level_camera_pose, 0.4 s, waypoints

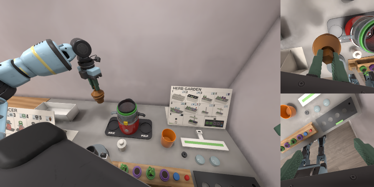R 353 180 84, 0 100 0, 92 0 -40, 110. L -254 302 443, 1 100 0, 88 0 -47, 19. Base. Head 23 38. Camera 1425, 0 62 79, 100 0 0
R588545271500600500592500460110 L436576361501600500588500453019 B500500500 E500500

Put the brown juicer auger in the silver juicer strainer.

L459566355501600500584499446000
